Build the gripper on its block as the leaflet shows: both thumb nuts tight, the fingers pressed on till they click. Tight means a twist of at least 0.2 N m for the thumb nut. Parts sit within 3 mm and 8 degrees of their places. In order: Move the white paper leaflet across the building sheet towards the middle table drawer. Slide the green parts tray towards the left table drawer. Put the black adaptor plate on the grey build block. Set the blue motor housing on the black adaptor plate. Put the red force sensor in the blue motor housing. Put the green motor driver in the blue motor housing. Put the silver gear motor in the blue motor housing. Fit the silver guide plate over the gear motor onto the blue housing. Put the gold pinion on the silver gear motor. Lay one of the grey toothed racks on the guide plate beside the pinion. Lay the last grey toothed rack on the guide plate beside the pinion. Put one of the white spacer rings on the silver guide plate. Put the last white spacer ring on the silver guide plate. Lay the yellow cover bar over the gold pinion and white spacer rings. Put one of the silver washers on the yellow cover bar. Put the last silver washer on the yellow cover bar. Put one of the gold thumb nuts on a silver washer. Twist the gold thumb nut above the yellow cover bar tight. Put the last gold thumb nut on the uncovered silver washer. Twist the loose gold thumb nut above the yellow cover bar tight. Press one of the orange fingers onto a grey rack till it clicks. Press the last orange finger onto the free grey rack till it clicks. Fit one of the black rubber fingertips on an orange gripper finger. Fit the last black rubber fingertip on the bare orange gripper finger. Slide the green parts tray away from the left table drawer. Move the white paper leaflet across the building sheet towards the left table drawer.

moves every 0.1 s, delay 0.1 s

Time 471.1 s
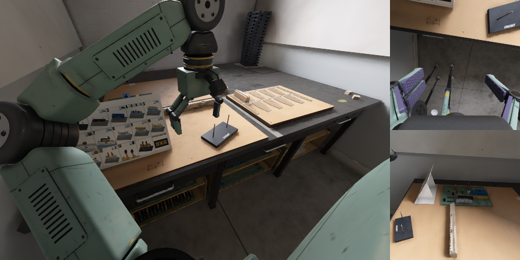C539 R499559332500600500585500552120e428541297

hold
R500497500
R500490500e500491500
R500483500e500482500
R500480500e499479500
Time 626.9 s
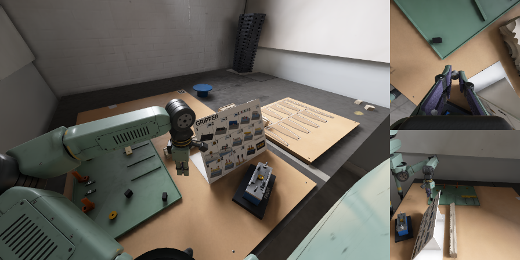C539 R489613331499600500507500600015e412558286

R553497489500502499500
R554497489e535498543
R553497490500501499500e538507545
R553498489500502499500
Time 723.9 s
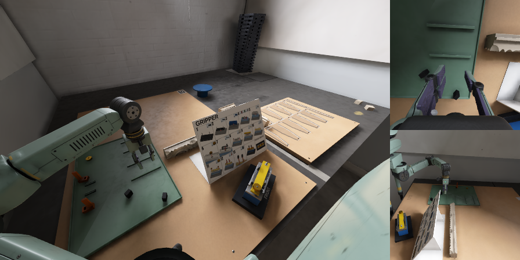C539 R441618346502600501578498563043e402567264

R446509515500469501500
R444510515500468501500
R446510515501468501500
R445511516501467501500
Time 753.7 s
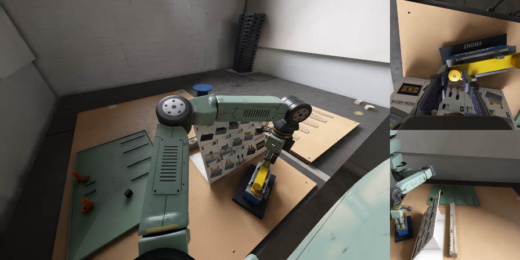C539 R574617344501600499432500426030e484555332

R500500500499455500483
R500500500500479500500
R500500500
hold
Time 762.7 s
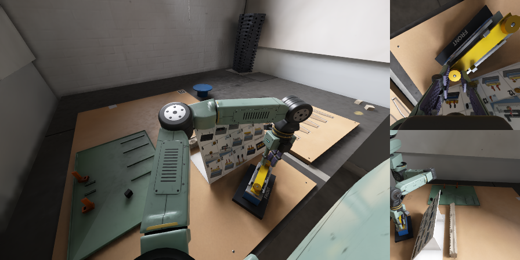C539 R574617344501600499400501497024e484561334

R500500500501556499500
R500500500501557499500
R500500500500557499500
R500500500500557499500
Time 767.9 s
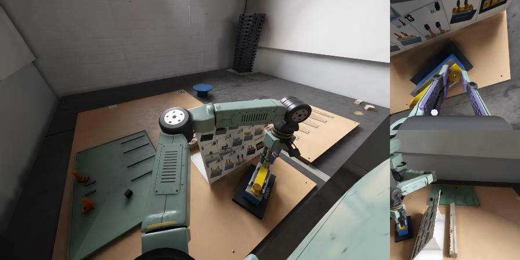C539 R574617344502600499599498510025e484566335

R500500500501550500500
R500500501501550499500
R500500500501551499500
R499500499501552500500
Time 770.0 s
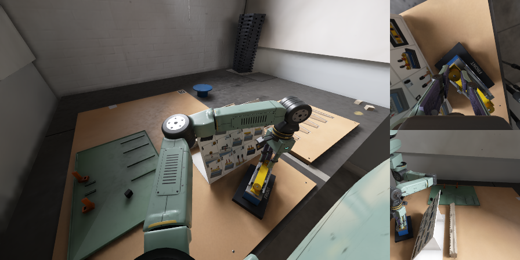C539 R574617344502600499517498401024e485572336

hold
R499501501500501500514
R499501501500501500506
hold
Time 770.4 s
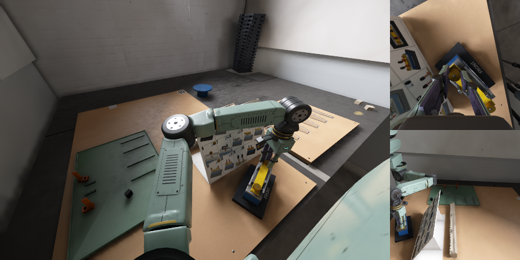C539 R574617344502600499515498401026e485572336

R500500500
R501498499
R501491500
R499482500500499500500
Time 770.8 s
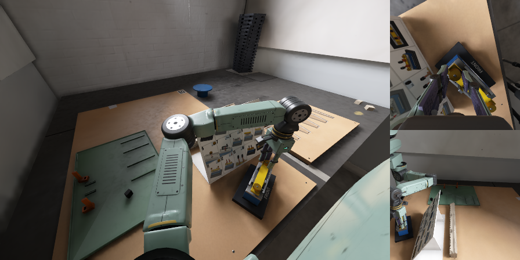C539 R574616344502600499515498401030e485572336

R491475498500496500500
R480473495500491500494
R464482492500484500500e466493495
R450494490500477500500e449490490
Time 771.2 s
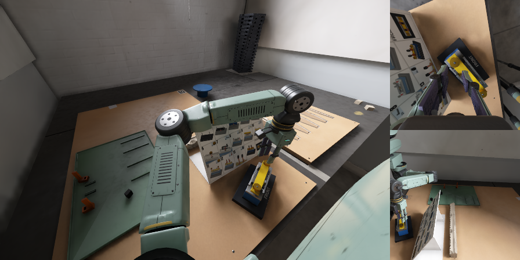C539 R568606342502600499525499403029e481567335

R443500489499474500500e441483483
R441501488499474501500
R441501489499474501500
R441501490499473501500
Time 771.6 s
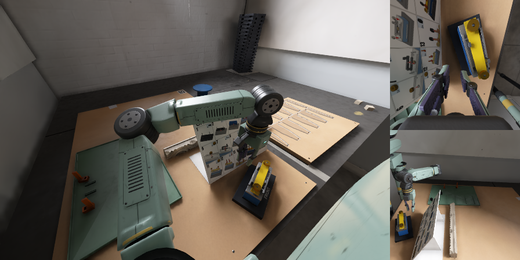C539 R543606337502600500559499420024e457562328

R441502491499473501500
R442502492499473500500
R440503493499473500500
R440503493499473501500
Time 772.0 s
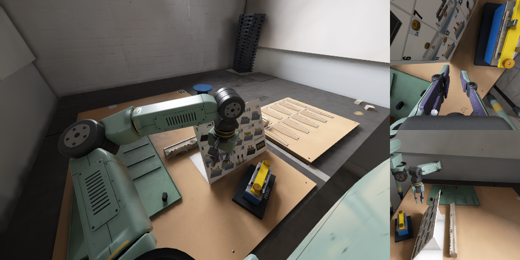C539 R517606333502600501587498450024e433563314

R441503494499473501500
R441503495499473501500
R440504496499473501500e467496443
R439504497499473501500e473485437
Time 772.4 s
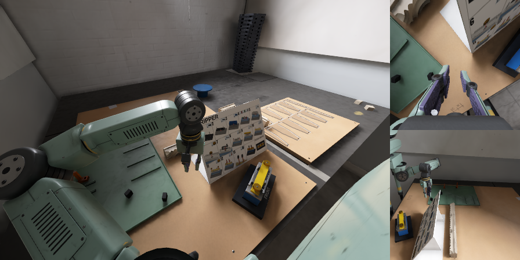C539 R491608331502600501599498489024e414565293

R440504497500473501500e479490440
R440504498500473501500e483500447
R442505500500474500500
R442505500500474500500
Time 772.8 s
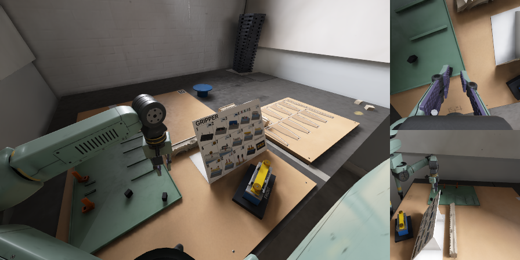C539 R465609330501600501595499530024e404562267

R440505501499473501500
R441505502499473501500
R443506503500474501500
R440507503500473501500
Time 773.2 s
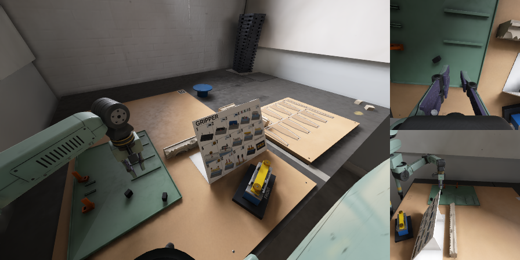C539 R439612330501600500576499565024e401565250

R441507504500473501500
R442507505500474501500
R442507506500474501500
R442507507500474501500
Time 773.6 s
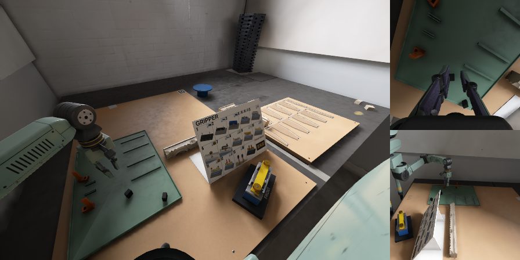C539 R413615332501600500543499590024e400567243

R443507508500474501500
R443508508500474501500
R444508509500475501500
R446508510500476501500
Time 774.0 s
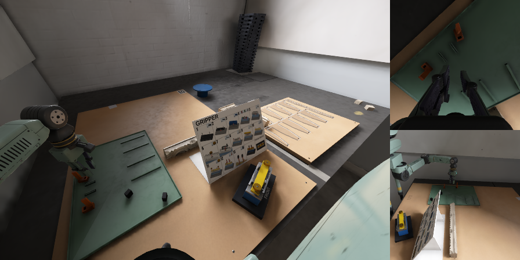C539 R387618334501600500504500600024e400568245

R455508510500480501500
R465506508501484501500
R476504506501489502500
R486503505500494502500
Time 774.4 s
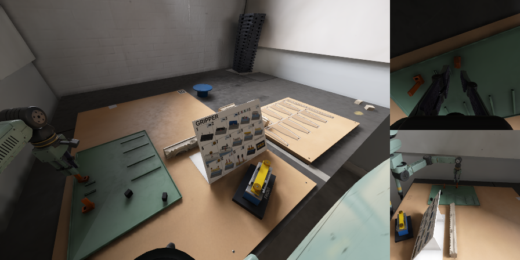C539 R368621337501600500475500597024e400569252

R495502504500498501500
hold
hold
hold
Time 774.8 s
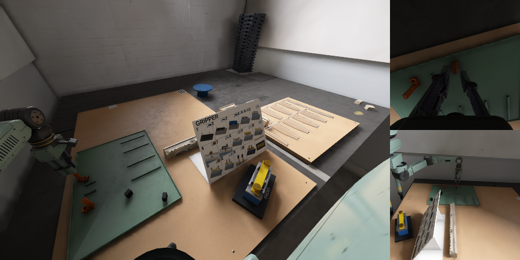C539 R366622338500600500472500596024e400570255

hold
R500508501500499500500
R500518500501498500500
R500525500
R500528500
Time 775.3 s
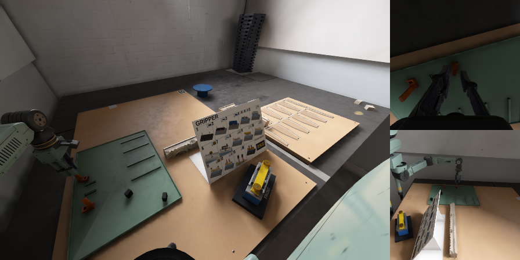C539 R366626338500600500471500596024e400572254

R501525500
R501519500
R500511500
R500507500
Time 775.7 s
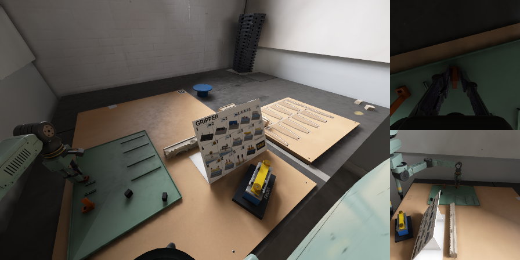C539 R366636338500600501471499596024e399577253

hold
R500501500
R500500500500500500476
hold
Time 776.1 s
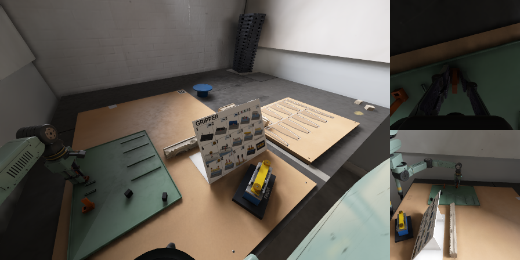C539 R366638338500600501471499596024e399578253

hold
hold
hold
hold
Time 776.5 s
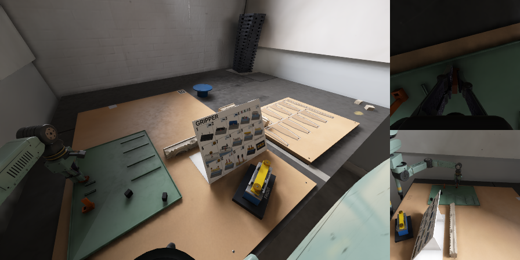C539 R366638338500600501471499596008e399578253

hold
hold
hold
hold
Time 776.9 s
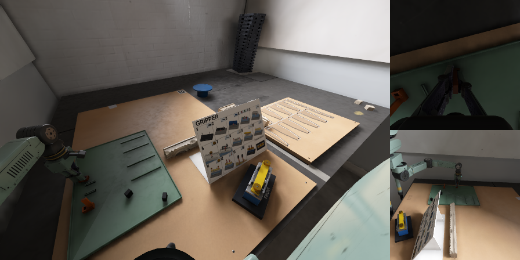C539 R366638338500600501471499596007e399578253

R500490500
R502479500
R512472499500502500500
R525472498500504500500
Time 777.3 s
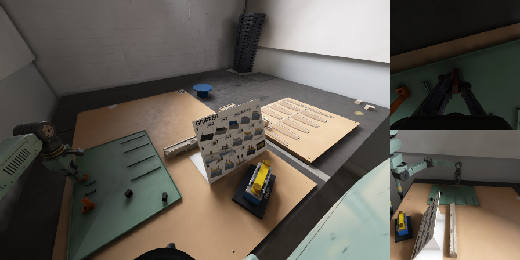C539 R367634338500600501471499596007e399576253

R541478497499506500500
R553485496499507500500
R561488496500508499500
R561488495500509499500
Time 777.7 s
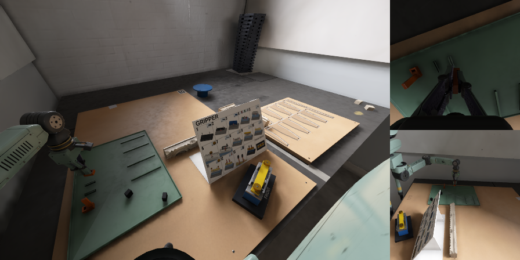C539 R383624337499600501479499598007e400569248

R561488495499509499500
R562489495499508499500
R563490496500508498500
R561490496500509498500
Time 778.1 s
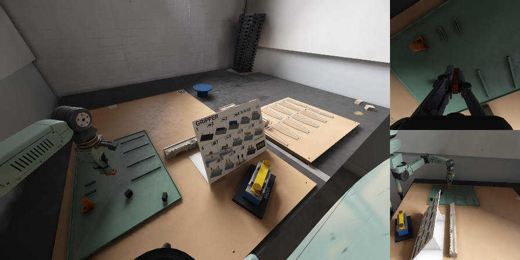C539 R410619335498600501492499600007e401565245

R561491495499509499500
R563491495499509499500
R563491496500509499500
R561492496500508499500
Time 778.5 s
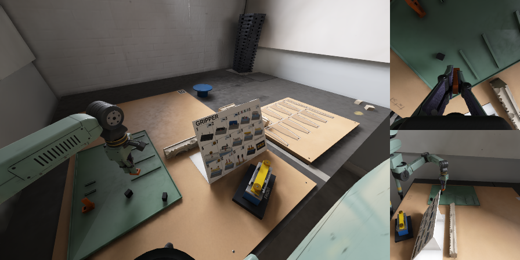C539 R438614333499600501505500600007e402561250

R562492496500508499500
R561493496500509499500
R561493496499509499500
R562493495499509499500
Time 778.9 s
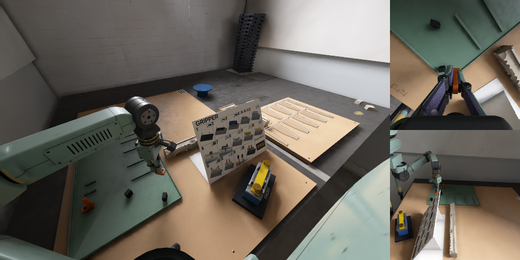C539 R464611331499600501518499598007e405555263

R563493496500509499500e517501551
R564494496500509499500e522503555
R563495496500509499500e529500555
R561495495500508499500e534503554
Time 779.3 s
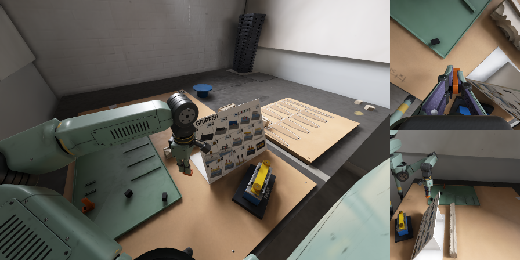C539 R492608329499600500531500595007e414553285

R561495496500508499500e539499550
R562495496500509499500e546495547
R563495496500509499500e550504548
R561497496500508499500e553505542
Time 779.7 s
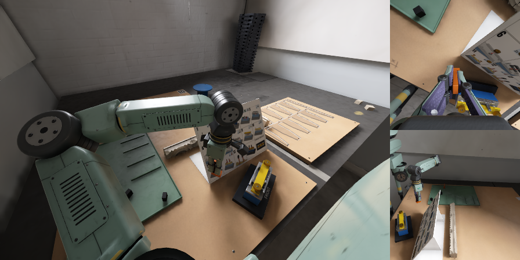C539 R519606327499600500543500590007e432551308

R561498496500508499500
R559497495500509499500
R551497496500507499500
R541498497501506499500
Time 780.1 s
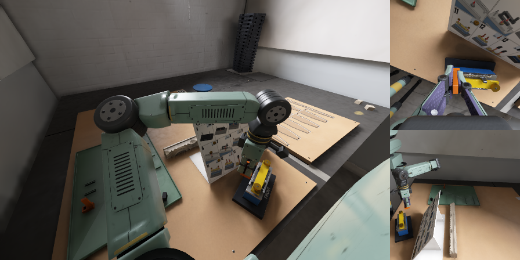C539 R546604325499600500555501584007e456551324

R528499498501504499500
R517500499500502499500
R508500501500501499500
hold
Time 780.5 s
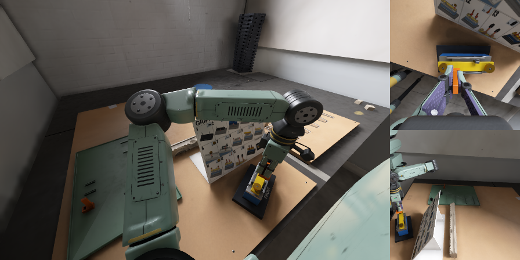C539 R559604324500600500560500580007e469550327

hold
hold
hold
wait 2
R500505500501500501500e502505503
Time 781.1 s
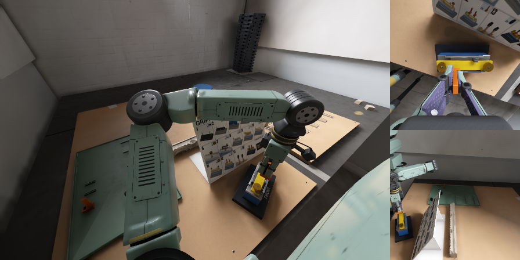C539 R560604324500600500560500580007e469550328

R501511499e504512506
R502514499501500501500e504515507
R501513500e504514506
R500509500
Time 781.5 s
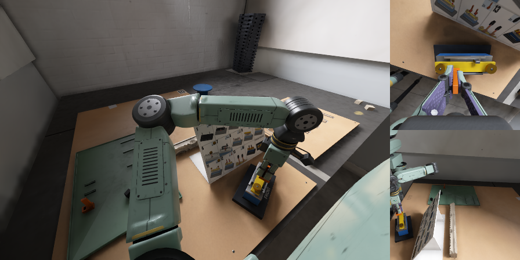C539 R560609324499600502560499580007e471554330

R500506500
R500504500
R500503500
hold
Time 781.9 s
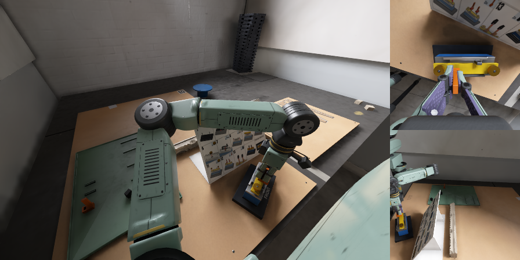C539 R560612324499600502560499580007e471557331

hold
R500500500
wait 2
R500503499
R500506499
R500507499
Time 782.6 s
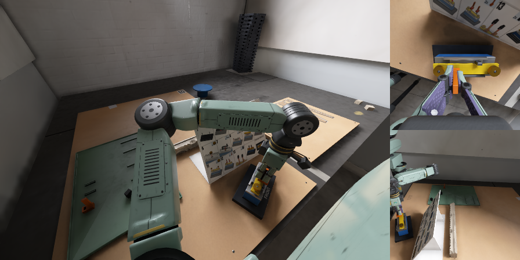C539 R560612324499600502560499580007e471557331

R499505500
R499504500
R500505500
R500505500
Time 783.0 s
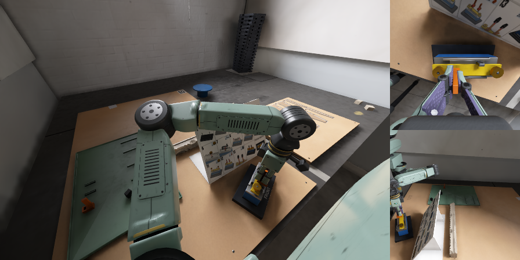C539 R560614324500600502560499580007e470558331

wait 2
R500503500
R500501500
R500499500
R500498500
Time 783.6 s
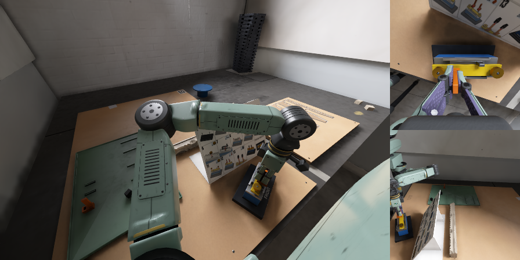C539 R560614324499600502560499580007e471558331

R500497500
hold
hold
R500498500500500500514
R500498500500500500508
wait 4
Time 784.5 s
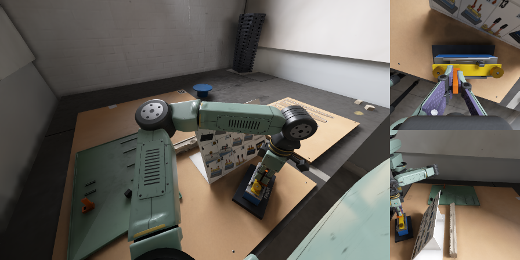C539 R560614324499600502560499580007e471558331

hold
hold
R500496500
R500487499
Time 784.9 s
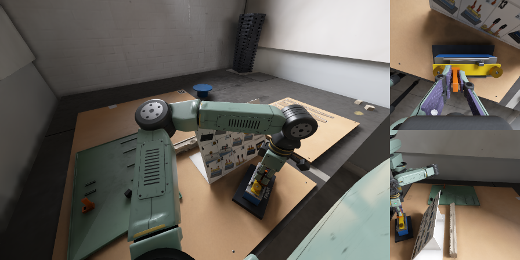C539 R560613324499600502560499580015e471557331

R500476499
R500466500
R496464500500499500500
R488466499500497501500
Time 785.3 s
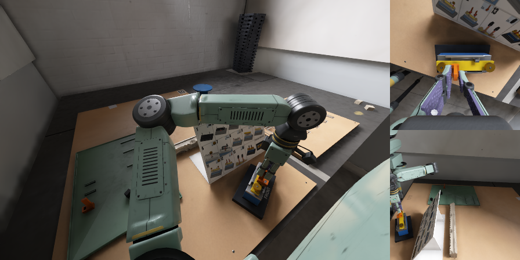C539 R560603324499600502560499580015e471553329

R475476498500495501509
R460490497500491500500
R449502496500489500500
R446505496499489500500
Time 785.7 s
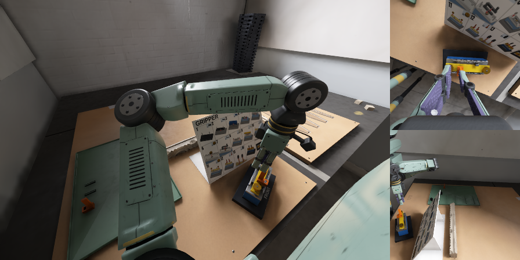C539 R549593323499600502553499585020e461549325

R446506496499489500500
R447506495499489501500
R447506495499488501500e453516472
R447507496499488500500e454519468
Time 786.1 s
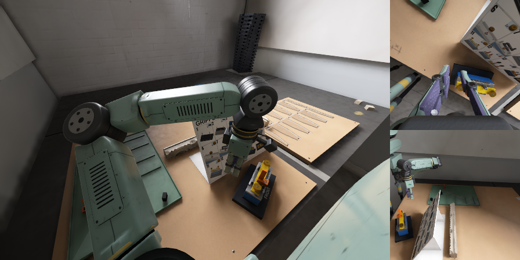C539 R526595321499600502538499592024e438553314

R447508496499489500500e455509457
R448508496500489501500e458500448
R447508495500489501500e463503446
R447508495499489501500e467500441
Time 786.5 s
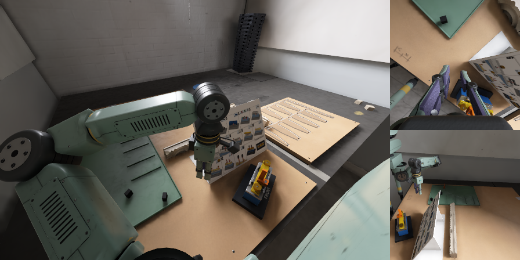C539 R502598319499600501521499598024e418557295

R447508496499489500500e472502439
R448508495500489500500e480499438
R447509496500488501500e483504441
R447510496500489501500e488510447
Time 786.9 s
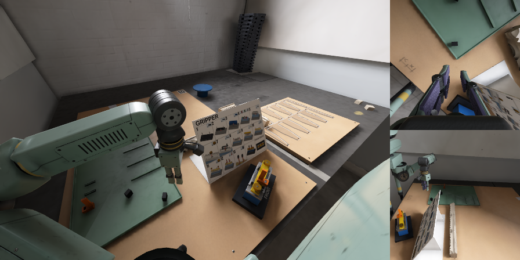C539 R479602317500600501505500600024e405559268

R448510496500489500500e494503446
R448510496500489501500e498501451
R447510495500489501500e499509457
R449511496500489500500e503503461
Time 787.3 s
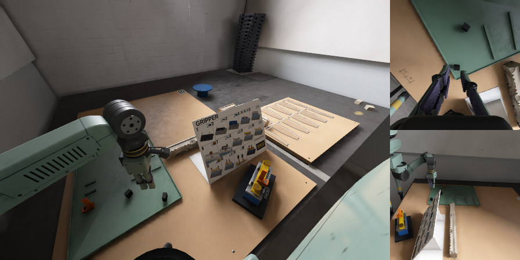C539 R456607315500600500487500599024e401562244

R448511496500489500500e506496463
R448511496500489501500e505500470
R449512496500489501500
R449513497500489501500
